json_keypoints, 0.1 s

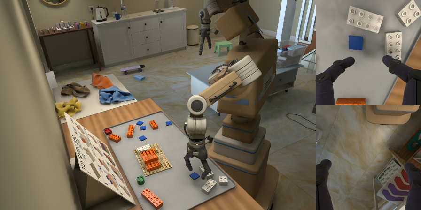R 348 -213 272, 0 0 -100, 0 100 0, 126, tips 0 -74 146, 0 74 147. L -19 640 64, 1 0 -100, -97 24 -1, 49, tips 0 33 146, 0 -32 146. Base. Camera -360 1306 814, 53 -69 -50, -82 -57 -8
{"right": {"points": [348.3, -213.3, 391.9, 348.0, -286.2, 271.8, 348.1, -140.1, 272.0], "thumb": [0.0, -74.4, 146.1], "index": [0.0, 73.7, 146.7]}, "left": {"points": [-19.7, 639.6, 184.0, -52.1, 647.7, 63.7, 14.6, 631.6, 64.3], "thumb": [0.0, 33.1, 145.8], "index": [0.0, -32.1, 146.3]}, "base": [0.0, 0.0, 0.000]}

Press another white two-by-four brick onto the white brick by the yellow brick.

{"right": {"points": [348.3, -213.2, 391.9, 348.2, -286.1, 271.8, 348.2, -140.0, 271.9], "index": [0.0, 73.6, 146.8]}, "left": {"points": [-57.8, 642.3, 178.2, -92.0, 648.6, 58.2, -23.7, 636.0, 58.2], "thumb": [0.0, 33.4, 145.8], "index": [0.0, -32.8, 146.3]}, "base": [0.2, -0.1, 0.000]}
